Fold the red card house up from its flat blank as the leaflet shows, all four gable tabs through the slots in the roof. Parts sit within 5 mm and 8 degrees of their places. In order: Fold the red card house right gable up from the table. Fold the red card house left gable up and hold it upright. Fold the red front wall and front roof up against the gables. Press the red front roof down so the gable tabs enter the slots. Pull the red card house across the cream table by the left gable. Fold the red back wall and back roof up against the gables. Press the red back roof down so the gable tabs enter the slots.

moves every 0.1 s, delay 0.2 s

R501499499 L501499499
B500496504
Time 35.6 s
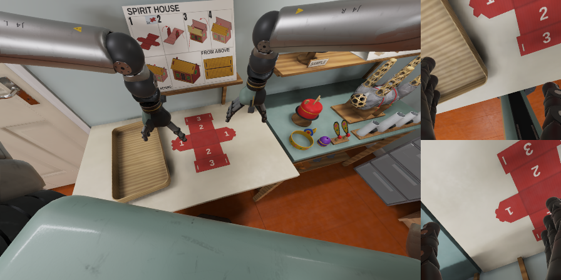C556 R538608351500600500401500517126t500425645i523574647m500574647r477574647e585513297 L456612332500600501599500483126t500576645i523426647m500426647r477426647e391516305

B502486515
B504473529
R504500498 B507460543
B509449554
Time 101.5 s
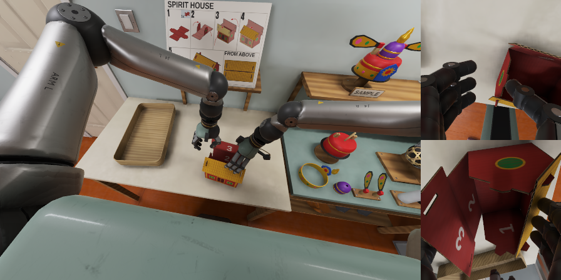C556 R528646323463593504466490406104t500434645i523564647m500556646r477556647e613546291 L493634338489599501598511486037t500528645i523474646m500474647r477474646e433528328

R497500497499500488500r500488500 L466491518
R497500496500500489500m500505500r500488500 L469492516
R497499496500500489500t500509501i500497501m500494500r500499500 L473493515
R497500496500500490500t500510501r500503500 L479495512
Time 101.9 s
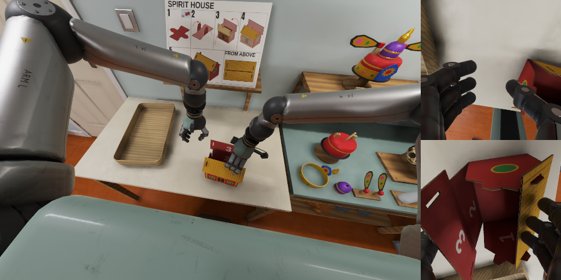C556 R527645322479598502466495406102t500434645i523564647m500554646r477543647e603541298 L479630346490599501598511486037t500528645i523474646m500474647r477474646e422526325

R498501496500500490500t500511501i500495500m500491500r500503500 L485496508
R498500496500500492500t500506500i500496500r500498500 L493497504
R498499496501499493500i500496500m500496500r500494500 L498498501500500500500
R498499495502499495500t500503500i500497500m500496500r500493500
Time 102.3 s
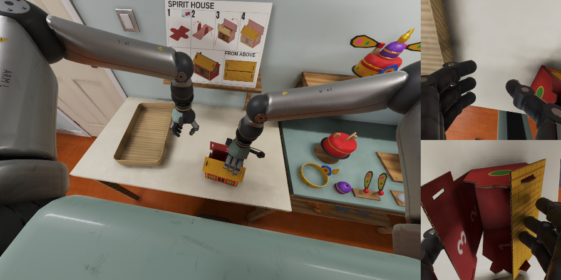C556 R526645321494600502466499406086t500443646i523560647m500547646r477544646e592538303 L470628351489599501599511486037t500528645i523474646m500474647r477474646e417525323

R499500495502500497500t500503500i500496500m500496500r500494500
R499500495502500498500t500505500i500496500m500496500r500495500
R499500495502500498500t500505500i500496500m500496500r500496500
R499500495t500506500i500496500m500496500r500496500
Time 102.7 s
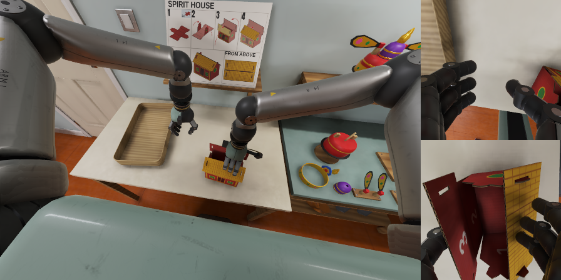C556 R526645319500600504466503406080t500445646i523556647m500542646r477538646e588537305 L470628351490599501599510486037t500528645i523474646m500474647r477474646e417525323

R499500495501500499500i500496500m500496500r500496500
R499499496501500499500t500505500i500496500m500496500r500496500
Rt500505499m500496500r500496500
Rt500505499i500497500m500496500r500495500
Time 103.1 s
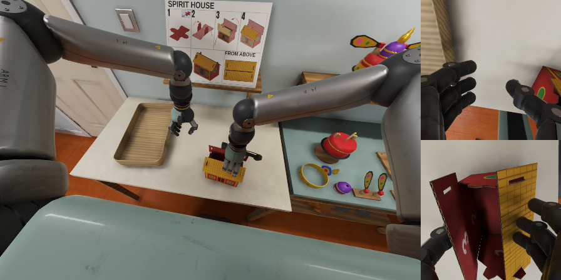C556 R525645317501600505466505406071t500450646i523552647m500538646r477534646e587537305 L470628351490599501599511486037t500528645i523474646m500474647r477474646e417525323

R500500499t500505500i500497500r500494500
Ri500497500m500497500r500493500
Rt500505500i500497500
Rt500506500m500498500r500495500
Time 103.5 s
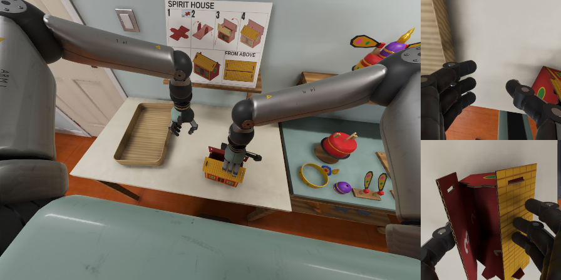C556 R525645317502600505466506406064t500452645i523548647m500534646r477533646e587537305 L470628351490599501599511486037t500528645i523474646m500474647r477474646e417525323

hold
hold
Rt500504500
hold
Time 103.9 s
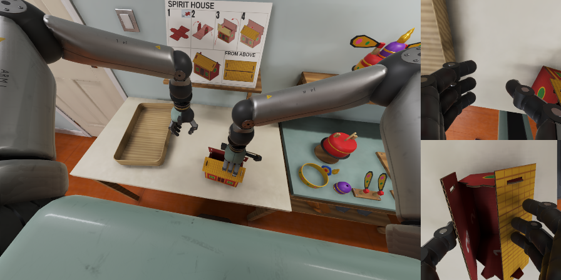C556 R525645317501600505467505406061t500454645i523546647m500533646r477533647e587537305 L470628351490599501599511486037t500528645i523474646m500474647r477474646e417525323

R500500498501500499500
R500501497503500499500
R500501496504500499500
R499502495505499498500
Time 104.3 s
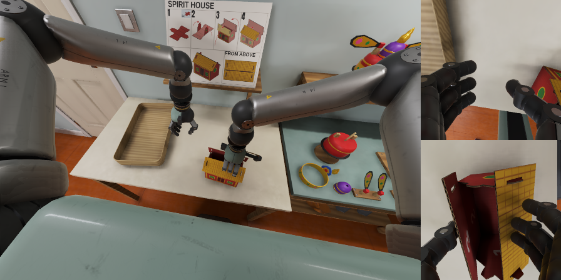C556 R525645317502600507467507406060t500455645i523546647m500533646r477532646e586537305 L470628351490599501599511486037t500528645i523474646m500474647r477474646e417525323

R499503495505499498500
R500504495504499498500
R500503496503500498500
hold
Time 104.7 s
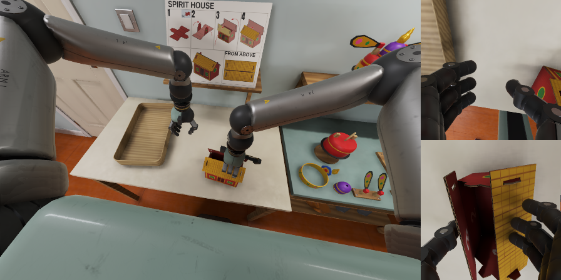C556 R524645316503599513468513406060t500455645i523546647m500532646r477530646e585537306 L470628351490599501599511486037t500528645i523474646m500474647r477474646e417525323

hold
hold
R500504496502500499500
R499506493504500498500
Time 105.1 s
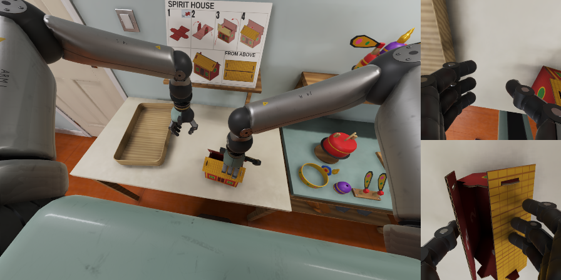C556 R524645316504599514468514406060t500455645i523546647m500532646r477529646e584537306 L470628351490599501599511486037t500528645i523474646m500474647r477474646e417525323

R498507491506500498500
R498508491506500498500
R498508492
R499507494502500498500t500506500i500498500m500497500r500498501
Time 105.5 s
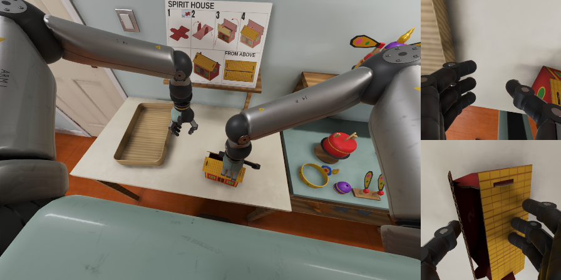C556 R523647313505598519468520407060t500454645i523546647m500532646r477528645e581538307 L470628351490599501599511486037t500528645i523474646m500474647r477474646e417525323

R500507495
R500508495501500499500
R500509495t500506500i500498500m500498500r500500502
R500510495
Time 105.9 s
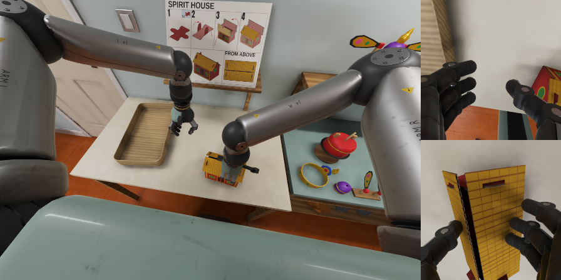C556 R523648311506597522469522408057t500456645i523545647m500530647r477524644e578539308 L470628352490599501599511486037t500528645i523474646m500474647r477474646e417525324

R500511495
R500511496
R501511496501501498500
R501511497502501498500
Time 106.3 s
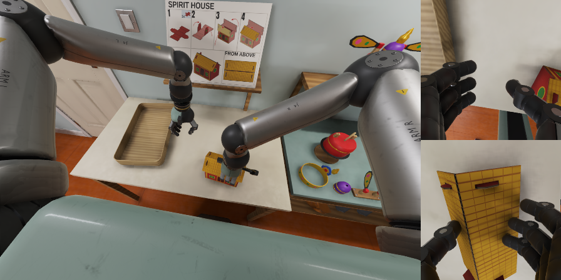C556 R522650310505597523469523408059t500453645i523543647m500529646r477520643e577540309 L470628352490599501599511486037t500528645i523474646m500474647r477474646e417526324

R501511498502500498500e488505503
R501511498501500498500
R501511499501501498500
hold
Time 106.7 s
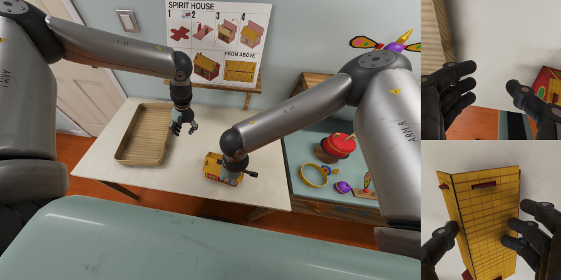C556 R522650310506596526469527409060t500451645i523543647m500528646r477518642e575540310 L470629352490599501599510486037t500528645i523474646m500474647r477474646e417526324

hold
R502506500t500511499
R502500499t500508500i500501500m500505501r500512505
R502493499t500502500i500503500m500514501r500520504
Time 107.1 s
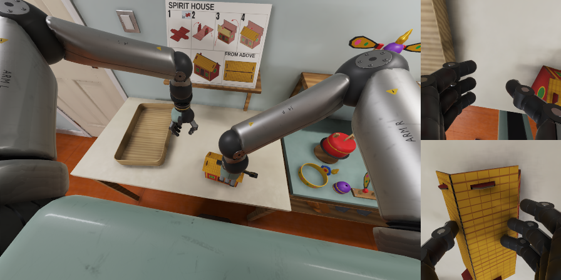C556 R522650310506596526469527409060t500451645i523543647m500528646r477519642e574540310 L470629352490599501599511486037t500528645i523474646m500474647r477474646e417526324

R502486498t500497500i500505499m500519500r500524503
R507478498t500495500m500516500r500522501e504476495
R516476498e510466490
R527474499t500497500i500502500e525467485
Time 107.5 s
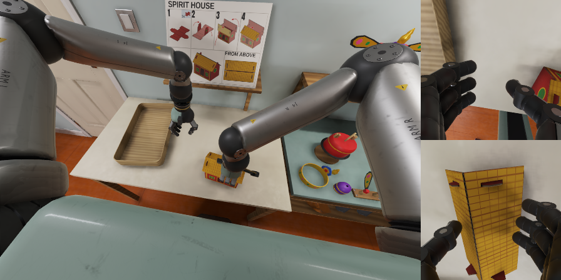C556 R523644309508596526469527409075t500452645i523547647m500545647r477541646e575534308 L470629351490599501599510486037t500528645i523474646m500474647r477474646e417525323

R535473500
R538474500
R538477499
R530482499
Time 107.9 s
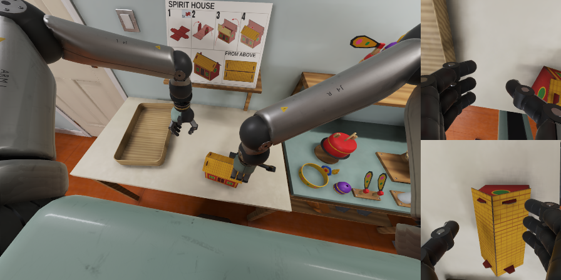C556 R536633309508596526469527409081t500450645i523549646m500548647r477549647e589522300 L470628351490599501599510486037t500528645i523474646m500474647r477474646e417525323

R519489499
R510494500500500499500
hold
hold
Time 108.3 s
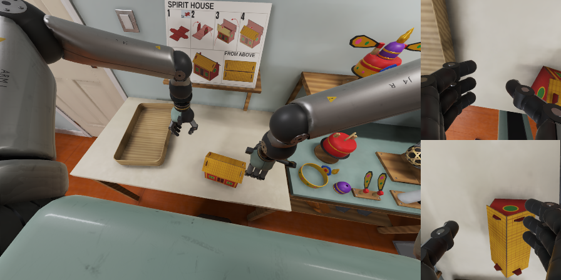C556 R546628309507596526469527409081t500450645i523549646m500548647r477549647e601519293 L470628351489599501598511486037t500528645i523474646m500474647r477474646e416525323

hold
hold
hold
hold
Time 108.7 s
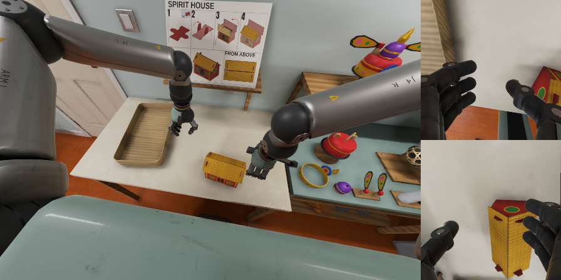C556 R546628310508596526469527409081t500450645i523549646m500548647r477549647e601519293 L470628351490599501599511486037t500528645i523474646m500474647r477474646e417525323

hold
hold
hold
hold
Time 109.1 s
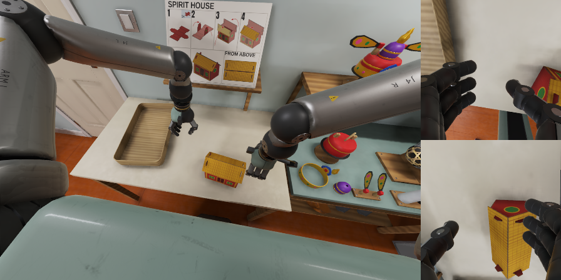C556 R546628310508596526469528409081t500450645i523549646m500548647r477549647e601519293 L470628351489599501599511486037t500528645i523474646m500474647r477474646e417525323

hold
hold
hold
hold
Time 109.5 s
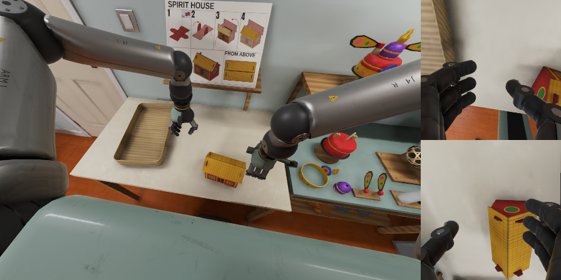C556 R546628310508596526469528409081t500450645i523549646m500548647r477549647e601519293 L470628351489599501599511486037t500528645i523474646m500474647r477474646e417525323

done
